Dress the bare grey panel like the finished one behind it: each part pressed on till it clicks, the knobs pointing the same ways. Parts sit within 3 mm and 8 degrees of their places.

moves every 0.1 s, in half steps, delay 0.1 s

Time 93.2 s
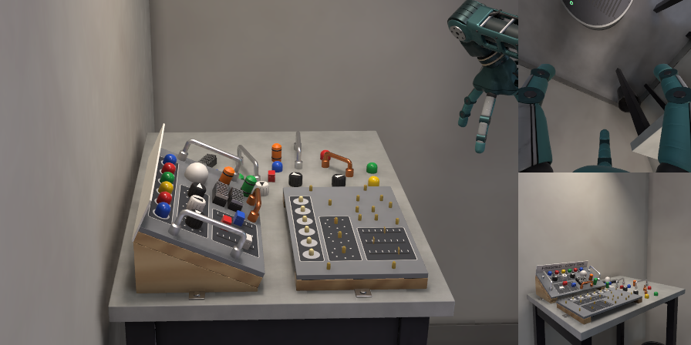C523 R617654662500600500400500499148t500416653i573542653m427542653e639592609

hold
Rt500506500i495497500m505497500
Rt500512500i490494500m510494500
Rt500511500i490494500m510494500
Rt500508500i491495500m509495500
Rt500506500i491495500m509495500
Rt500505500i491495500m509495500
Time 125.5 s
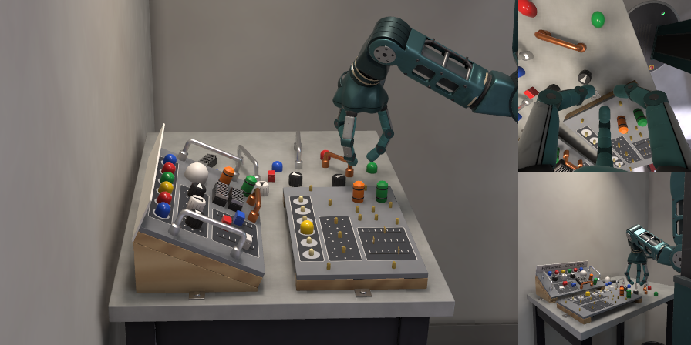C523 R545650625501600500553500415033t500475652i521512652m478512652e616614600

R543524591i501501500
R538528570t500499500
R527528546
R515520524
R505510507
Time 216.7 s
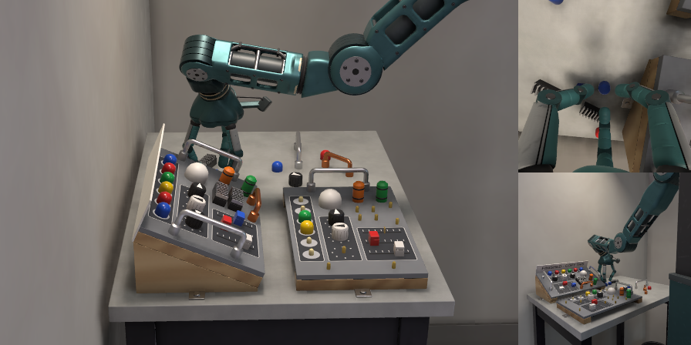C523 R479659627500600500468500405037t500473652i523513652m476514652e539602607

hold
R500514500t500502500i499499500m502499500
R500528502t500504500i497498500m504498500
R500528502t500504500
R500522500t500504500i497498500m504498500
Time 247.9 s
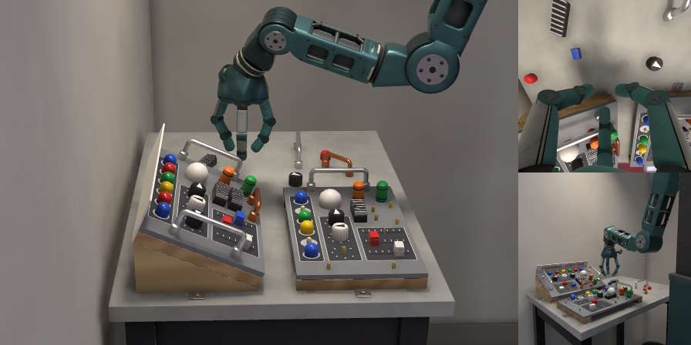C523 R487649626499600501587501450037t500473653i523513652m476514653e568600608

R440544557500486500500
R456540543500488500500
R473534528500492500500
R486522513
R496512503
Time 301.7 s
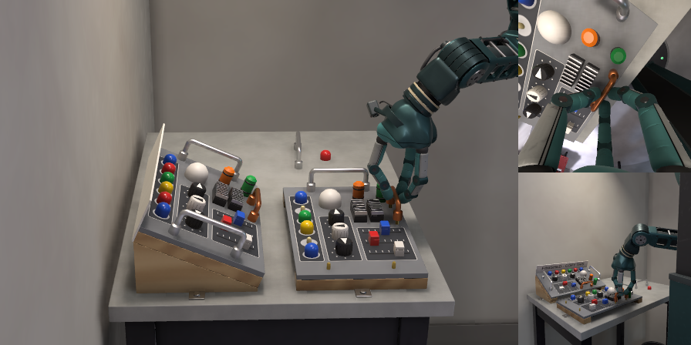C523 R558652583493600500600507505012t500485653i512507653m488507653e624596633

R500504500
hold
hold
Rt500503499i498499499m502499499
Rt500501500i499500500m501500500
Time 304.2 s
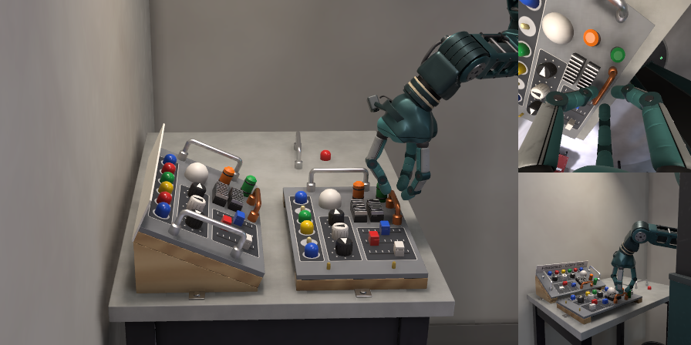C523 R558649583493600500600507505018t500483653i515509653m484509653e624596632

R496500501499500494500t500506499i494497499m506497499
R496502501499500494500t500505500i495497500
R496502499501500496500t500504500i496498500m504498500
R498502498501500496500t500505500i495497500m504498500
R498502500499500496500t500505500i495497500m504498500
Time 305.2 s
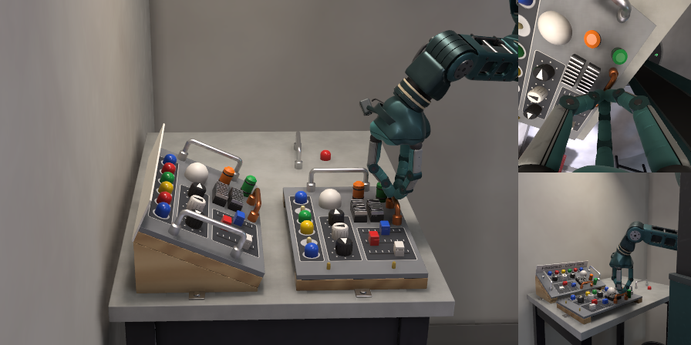C523 R557650583499600500600501505000t500493653i507504653m493504653e624597627

R500530498
hold
hold
R498508498t500504498i494497498
R496490501502502498500t500498499i500500499m501500499
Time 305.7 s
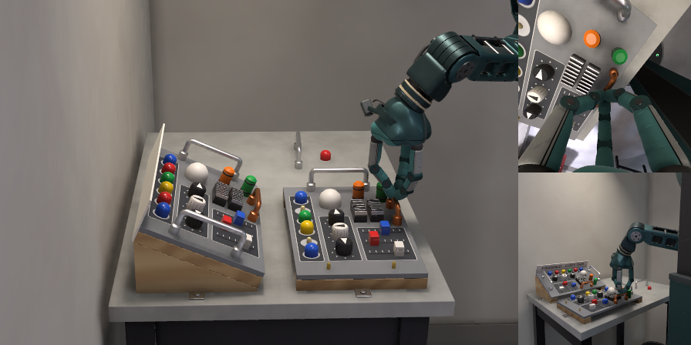C523 R557650583499600499600501505000t500493653i507504652m493504653e624598627

R483480507500508500500t500487500i510506500m491505500
R469478518500518500500t500481500i517510500m485509500
R453484530500528500500t500484500m485508500
R440490536500534500500
R425492545500534500500
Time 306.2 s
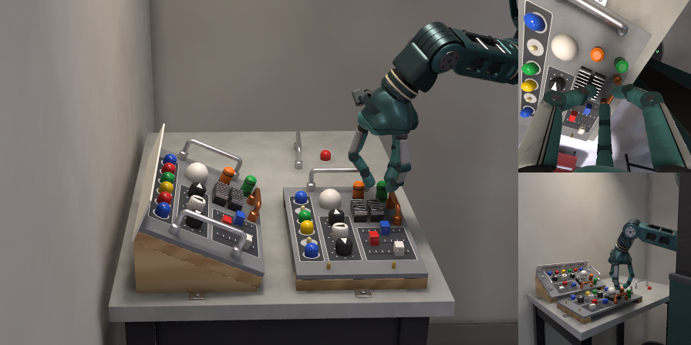C523 R549646588500600500599500489033t500474653i522513653m479512652e622601617

R415492554502534500500i501500500
R415492564502532500500
R423492572502532500500
R437494584500532502500
R451500593500532502500
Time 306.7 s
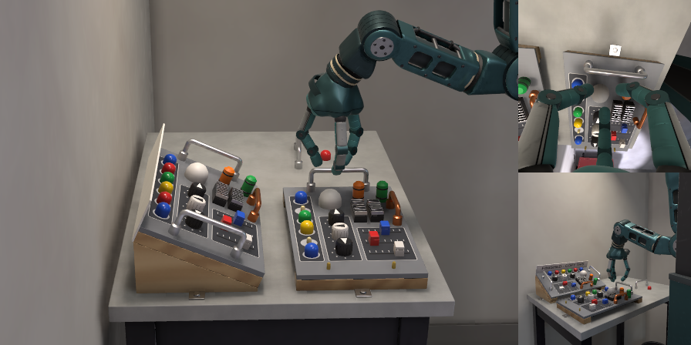C523 R527644605501600499591499459038t500473653i524514653m477514652e605605605

R469510600502534502500
R485518601502534500500
R502524602502534500500
R516526601502534502500
R526526599502532502500
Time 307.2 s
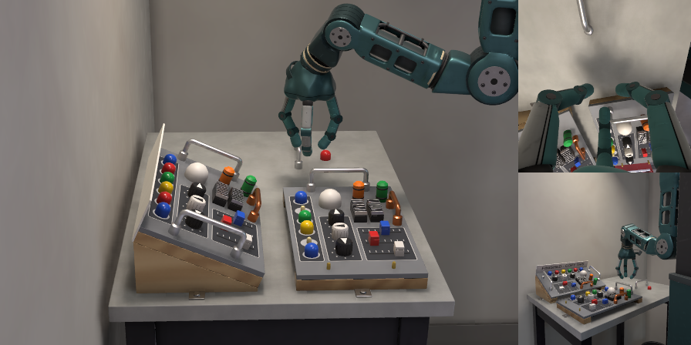C523 R523648633500600499574499432038t500473653i524514653m477514652e597605604

R532526598502532500500
R536528597502528500500
R533528593502522500500
R525528573502514500500
R518528547502508500500
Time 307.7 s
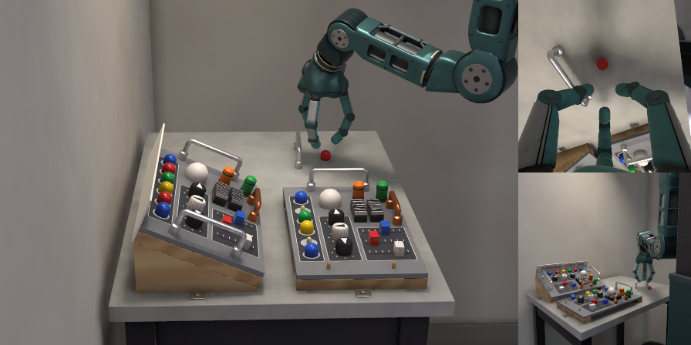C523 R531654657500600499555499417038t500473653i524514653m477514652e595605606

R511520522
R503510505
hold
hold
hold
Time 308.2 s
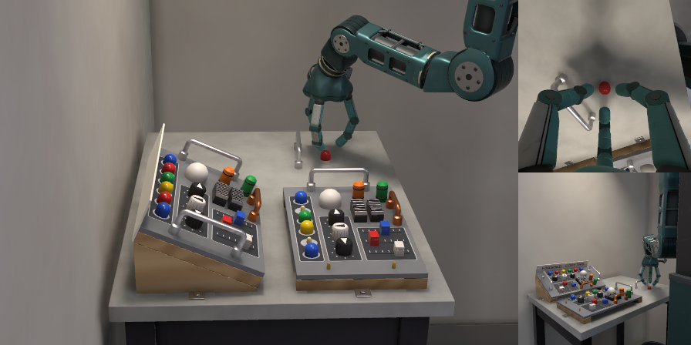C523 R533659663500600500552500415038t500473653i524514653m477514652e594605607

hold
R500514500t500506500i495497500m504498500
R500528500502502500500
R500528500t500506500i495497500m504498500
R500522500t500506500i494497499m504497500
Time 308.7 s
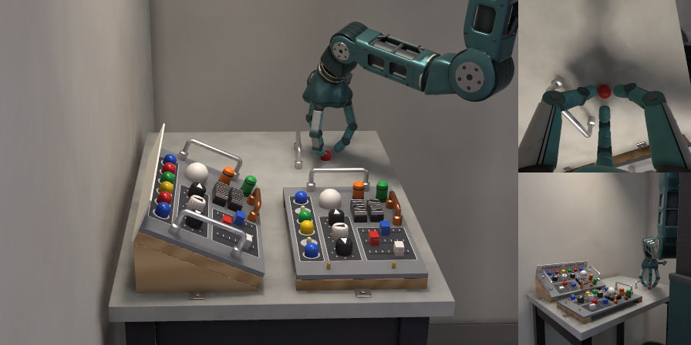C523 R533663663500600500552500414027t500479653i519511653m480512652e594605607

R500514500t500506500i494497500m504498500
Rt500506500i495497500m504497500
Rt500503500i499500500m504497500
Ri498499499m501500500
Rt500506497i491495496m507496497
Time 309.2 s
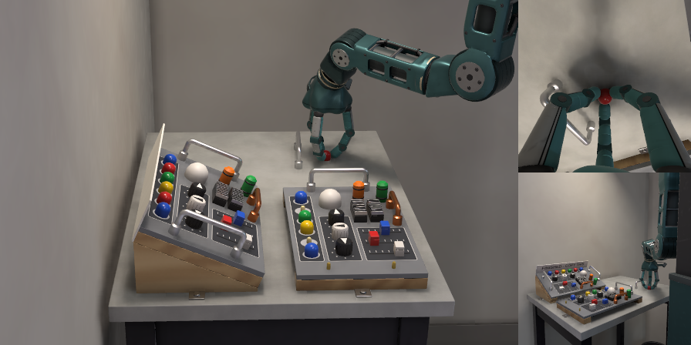C523 R533665663500600501552500414018t500484653i516509653m484509653e594605607

Rt500510495i486492493m511494494
R500496498t500510495m512493493
R500476490
R497456474
R493452444500502500500m511494494
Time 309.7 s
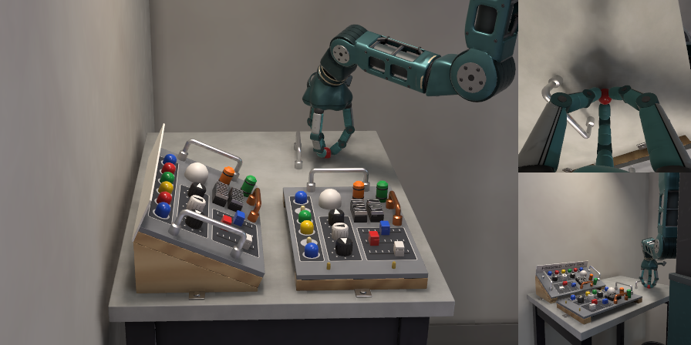C523 R533660661500600501552500414015t500485652i514508653m485509652e595605606

R490456416498504500500t500510495i487492493m512493494
R489462404t500511495i485491492m513492493
R488466400500502500500t500512494i484491491m515491492
R486466401500500500500t500513494i483490490m516491491
R486466401
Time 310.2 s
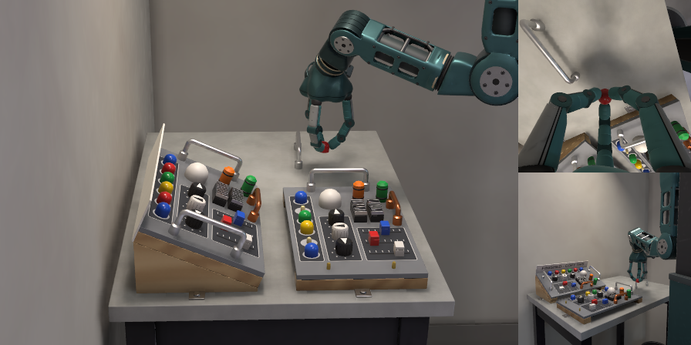C523 R529649636500600501550501413014t500486652i513508653m485509652e601605603

R486466401498496498500
R486466401498494498500
R486470399498494500500
R486478399498494500500
R486494397
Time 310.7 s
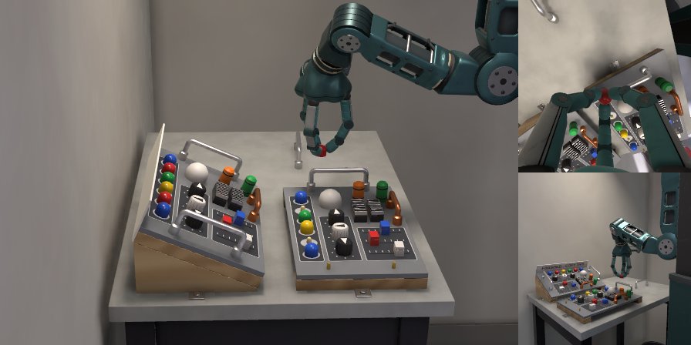C523 R526641608499600501554501416014t500486652i513508653m485509652e597605604

R486510397498496498500
R486518397
R485518395
R485518395
R488518396
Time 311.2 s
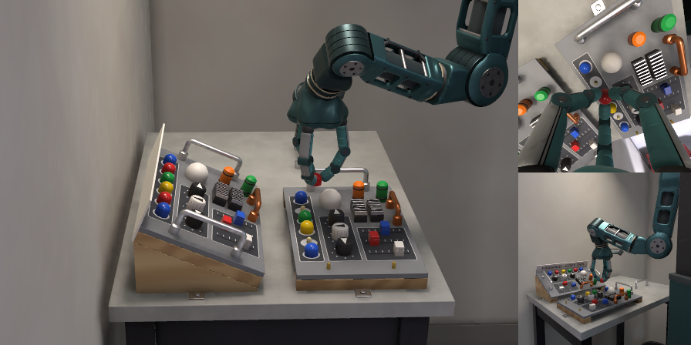C523 R522645580500600501555501417014t500486652i513508653m485509652e586604598

R488518398500504500500
R489520402498506500500
R492528428
R493534456498502498500
R496524482
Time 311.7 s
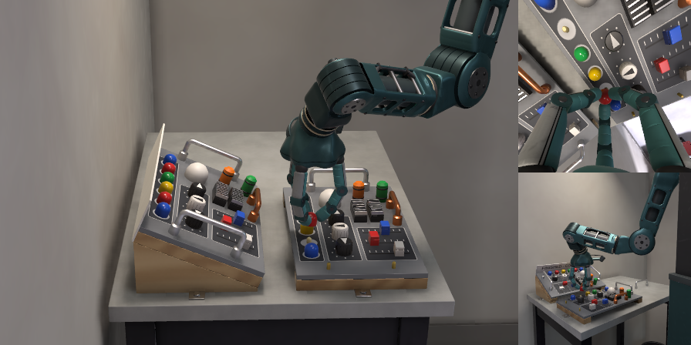C523 R519652558500600500552500415014t500486652i513508653m485509652e578601587

R499510496t500510495i486492492m514492493
Rt500509495i488493493m512493493
R500502502t500508496m511493494
Ri488494494
hold
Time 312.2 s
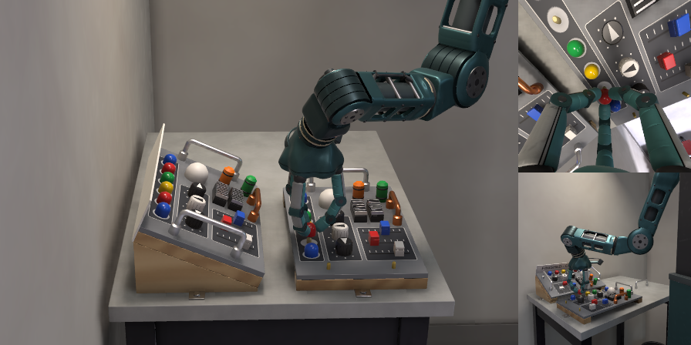C523 R519653558500600500552500415015t500486652i513508653m485509652e577601586

hold
R500502502500502498500
R501506504499502496500
R501506504
R500506502
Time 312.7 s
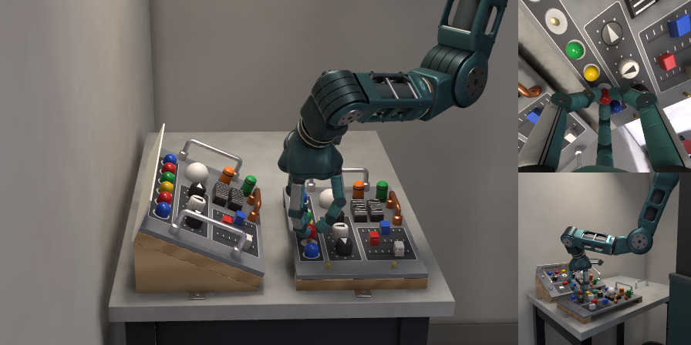C523 R519654558502600499552498414015t500486652i513508653m485509652e577601586

R500506500
R500506500
R500508500
R500512500
hold
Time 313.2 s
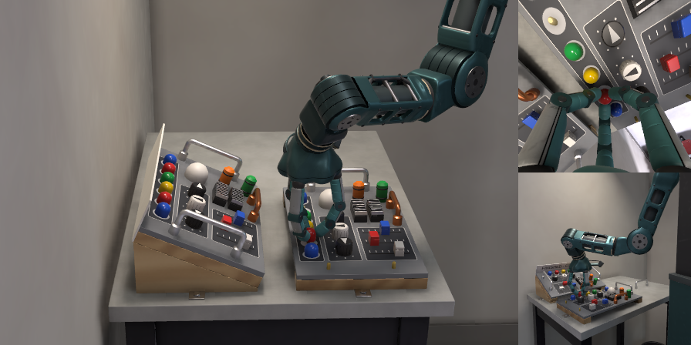C523 R519657558502600499552498414015t500486652i513508653m485509652e577601586

hold
hold
R500506500t500513493i482490489m517490490
R500514500t500518491i477487485m522487486
R502522500t500518490m523487485
R502530500t500520489i474485482m525485482
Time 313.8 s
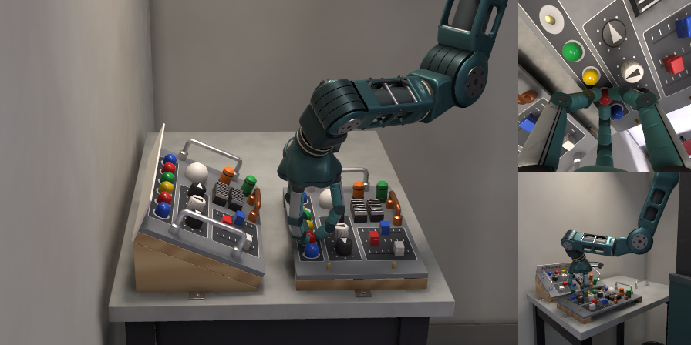C523 R519658558502600499552499414014t500486652i513508652m485509652e577601586

R502530500t500523486i471483478m528484480
Rt500525485i469482476m530482478
hold
hold
R500508500
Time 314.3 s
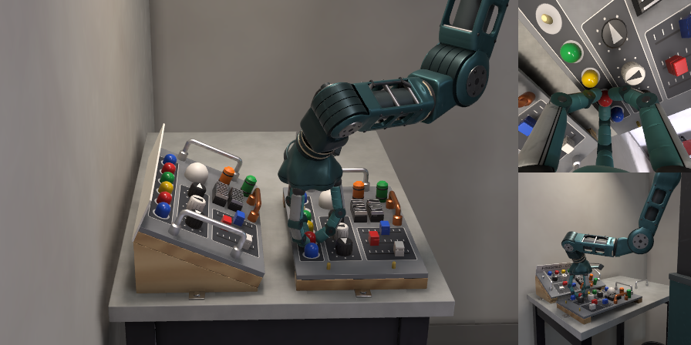C523 R519659558501600499552499414014t500487652i513508651m485509651e577601586

R500496500
R500496500500500498500
hold
Rt500523486i472484479m528484480
Rt500525484i469482476m530482477
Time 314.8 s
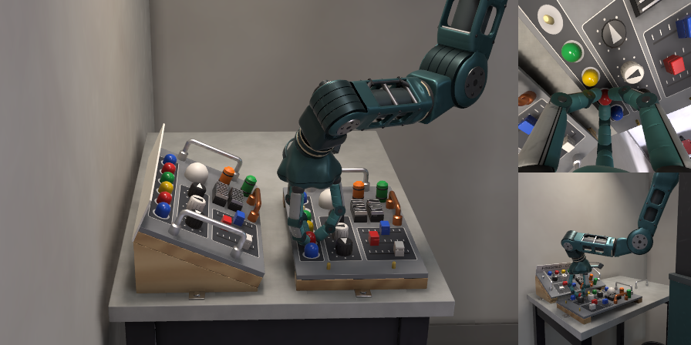C523 R519658558502600499552498414014t500486652i513507651m485509651e577601587

Rt500518490i478487486m522487486
R500498500t500506497i492495496m508495496
R500496500t500499500i501500500m499500500
R500490500t500499500
R500484500t500499499i501501499m499501499
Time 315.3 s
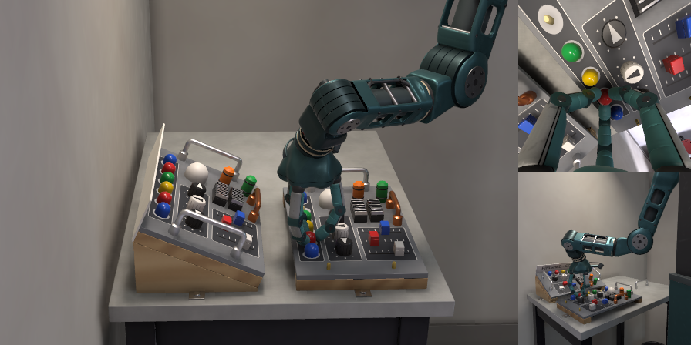C523 R519658558502600499552498414017t500484652i514508652m483510652e577601587

R500488500t500498500m498501500
Rt500493500i505503500m495503500
Ri505503501m497502501
hold
R498496500t500496501i504502501m498501501
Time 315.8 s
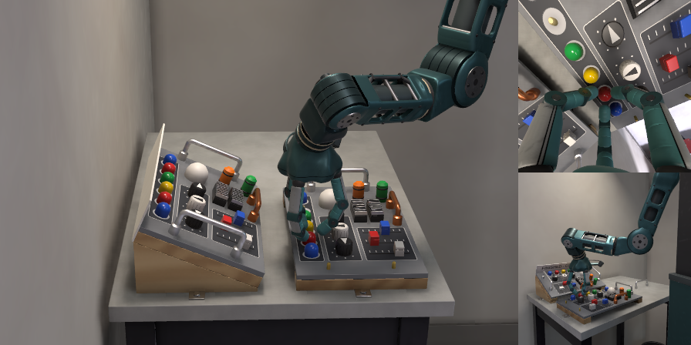C523 R519656558502600499552498414027t500478652i518511652m480512652e577601587

R488480511t500495500i505503500m497502500
R473464526498504502500t500496500i504502500
R452458546499506504500t500498500m498501500
R436458560499508504500
R427458565499508504500
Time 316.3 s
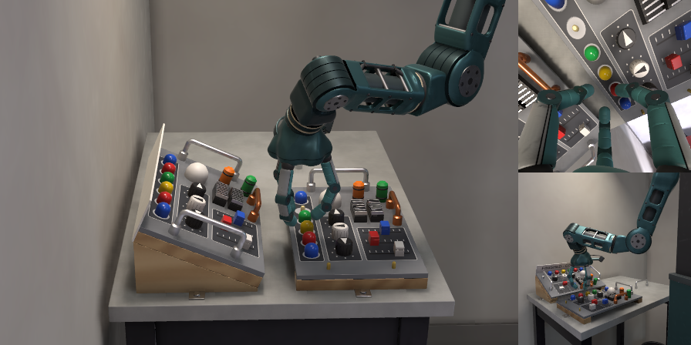C523 R511648565500600498549498413036t500473652i523513652m477513652e573600588

R426458568497506505500
R426458568497504505500
R428458567499504506500
R427458565499502506500
R429458565499500506500
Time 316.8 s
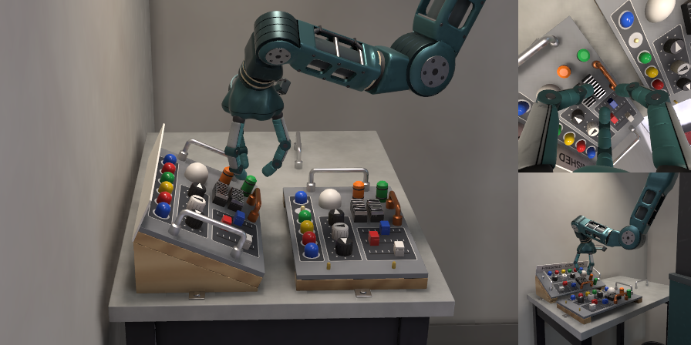C523 R491636584496600496545498411037t500473652i523513652m477513652e560596592

R428458567499500506500
R428458567497500507500
R427458565497498507500
R427462565499496506500
R426468568499496506500
